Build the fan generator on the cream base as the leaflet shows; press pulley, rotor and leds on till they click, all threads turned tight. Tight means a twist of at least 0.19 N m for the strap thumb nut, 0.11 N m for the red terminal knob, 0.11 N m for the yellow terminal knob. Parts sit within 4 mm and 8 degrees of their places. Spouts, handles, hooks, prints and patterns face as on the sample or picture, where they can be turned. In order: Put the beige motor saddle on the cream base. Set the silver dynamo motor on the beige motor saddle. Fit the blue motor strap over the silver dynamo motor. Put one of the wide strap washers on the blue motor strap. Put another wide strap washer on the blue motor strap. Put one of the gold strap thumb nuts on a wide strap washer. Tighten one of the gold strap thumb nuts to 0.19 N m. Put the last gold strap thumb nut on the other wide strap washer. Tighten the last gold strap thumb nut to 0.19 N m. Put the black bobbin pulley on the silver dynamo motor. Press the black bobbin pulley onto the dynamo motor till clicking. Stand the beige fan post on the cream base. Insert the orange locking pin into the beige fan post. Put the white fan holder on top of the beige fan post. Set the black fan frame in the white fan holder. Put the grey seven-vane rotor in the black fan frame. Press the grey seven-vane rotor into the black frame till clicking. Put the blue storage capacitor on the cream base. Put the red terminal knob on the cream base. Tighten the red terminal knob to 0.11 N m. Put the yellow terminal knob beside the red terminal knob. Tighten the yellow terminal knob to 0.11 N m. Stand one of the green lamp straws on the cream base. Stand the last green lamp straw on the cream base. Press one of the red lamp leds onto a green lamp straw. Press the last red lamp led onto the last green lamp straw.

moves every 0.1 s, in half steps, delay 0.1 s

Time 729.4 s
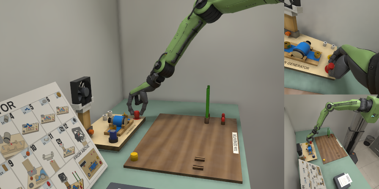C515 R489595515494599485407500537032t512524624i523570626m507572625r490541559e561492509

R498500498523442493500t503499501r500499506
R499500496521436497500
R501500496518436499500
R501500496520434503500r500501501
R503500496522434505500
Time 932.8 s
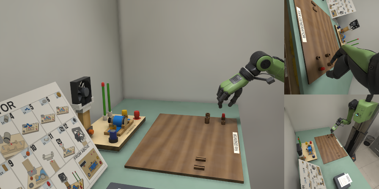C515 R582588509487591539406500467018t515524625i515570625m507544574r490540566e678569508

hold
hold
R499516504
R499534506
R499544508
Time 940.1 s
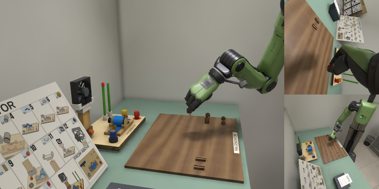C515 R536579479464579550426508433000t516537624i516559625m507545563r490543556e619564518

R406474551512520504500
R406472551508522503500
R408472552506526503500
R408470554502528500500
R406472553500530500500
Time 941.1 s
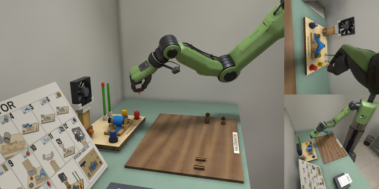C515 R488565507494579561403510477000t517537624i516559625m507545563r490543556e578548510

R407470556483526506500
R410470554482524510500t501516494
R414472553482520514500
R420474549482516516500
R434478541486512516500
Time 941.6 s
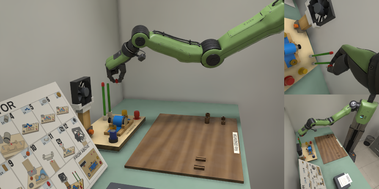C515 R466558520499588548400501496000t516537624i516559625m507545563r490543556e562530504

R451482532488508514500
R473490518493504509500
R491496505497502506500
hold
R500500498
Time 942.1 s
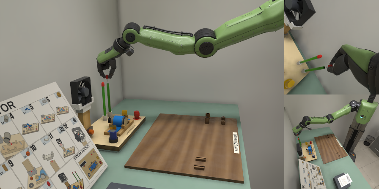C515 R459556525495590542400494501000t516537624i516559625m507545563r490543556e558524503

R500502500
R500508502499500496500
R500514502497500494500t500515494
R498512500
R500510498498500498500
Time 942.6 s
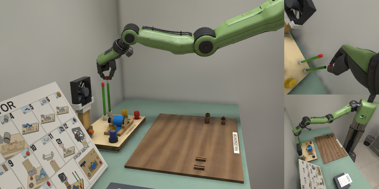C515 R459559525497591541400497501000t515537624i516559625m507545563r490543556e557522502

R502506498
R502506500
hold
hold
hold
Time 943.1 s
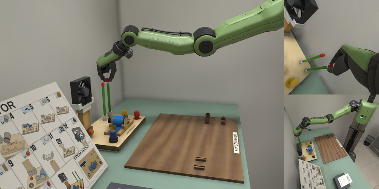C515 R459559525498591541400497501000t515537624i516559625m507545563r490543556e557522502

hold
hold
R500498498
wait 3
R502504500
R502510500
R502512500
R500512498
R500512498
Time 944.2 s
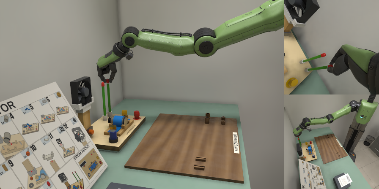C515 R459561525498591541400497501000t515537624i516559625m507545563r490543556e558523502

R502514500
R502516500
R500520502
R500520502
R500520502
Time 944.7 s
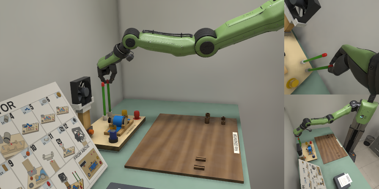C515 R459562524496591541400496501000t514537624i516559625m507545563r490543556e558523502

hold
Rt504515495i503484494
hold
hold
R500514500500500498500
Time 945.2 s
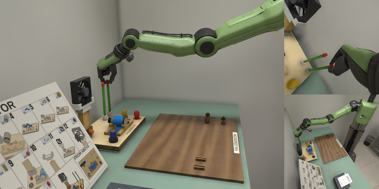C515 R459562524496591541400495501000t513537624i516559625m507545563r490543556e558523502

R500508500500500500500
R500502500
R502496500
R502492500
R502490498
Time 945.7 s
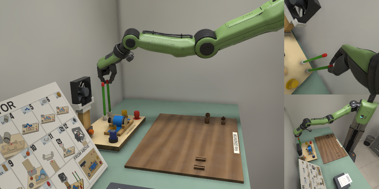C515 R459562524496591541400495501000t515537624i516559625m507545563r490543556e558524502

R502490498500500500500
Rt504516495
hold
hold
hold
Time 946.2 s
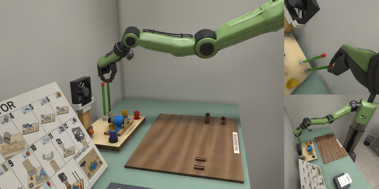C515 R460560524496591541400495501000t516537624i516559625m507545563r490543556e558524503

R500502502
R500506502
R500510502
R500512500
hold
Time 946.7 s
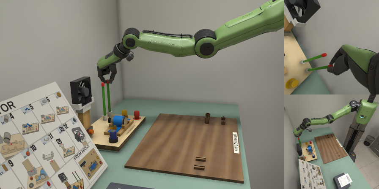C515 R459562525496591541400495501000t516537624i516559625m507545563r490543556e558524502

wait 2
R500506500
Rt502512496i501488496
R502504500t501504499i500496499
R500502500t500499500i500501500
R500500500t501498500i501502500
Rt500497500i500503500
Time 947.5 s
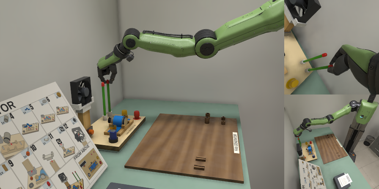C515 R459562524496591541400495501003t515535625i516562625m507545563r490543556e558524502

Rt501496500i500504500
Rt500492500i499506500m500499505r500498504
Ri499503500m500499506r500499505
Rm499500506r500499505
Rm499501504r500499506
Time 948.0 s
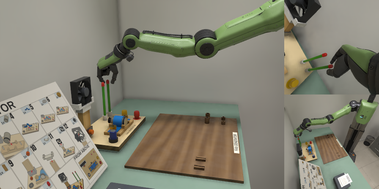C515 R460562524496591541400495501013t515527625i515567625m507544568r490542560e558524502

Rm499501504r500499505
Rm500500502r500499504
Rm500500502
Rm500500502
hold
R500496500
R502472498m500499501
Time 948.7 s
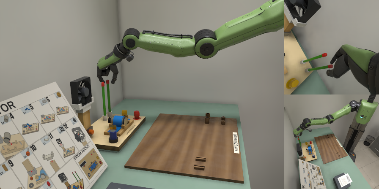C515 R460562524497591541400496501014t515527624i515567625m506544573r490540566e558524502

R506446497502502500500
R519426491504502499500m500499501
R538422485504504499500m500500501
R551426481504506499500
R557436480504506499500
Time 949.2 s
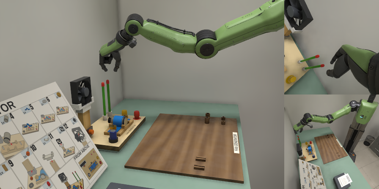C515 R466545522498590544400496504013t515527624i515566625m506543574r490540566e560526506

R551446483505504497500
R542460486
R523478491502502498500
hold
hold
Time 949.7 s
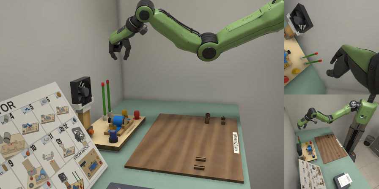C515 R475536519499589546400496506013t515527624i515566625m506543574r490540566e562528508

hold
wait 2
Rt500492500i500508500
R502500500t500483500i500517500
Rt500479500i500521500
hold
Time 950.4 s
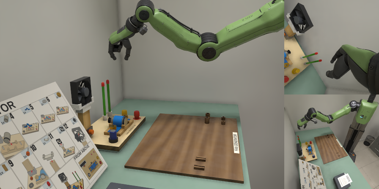C515 R475536519500589546400497506030t515516625i515578626m506544574r490540566e562528508

hold
hold
Ri500501500
hold
hold
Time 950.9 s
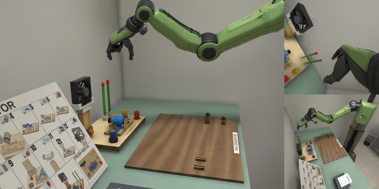C515 R475536519500589546400497506047t515504624i515589625m506544574r490540566e562528508

hold
hold
hold
hold
hold
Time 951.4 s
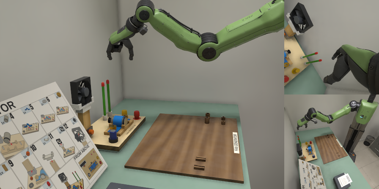C515 R475536519500589546400497506047t515504625i515589625m506544574r490540566e562528508

done
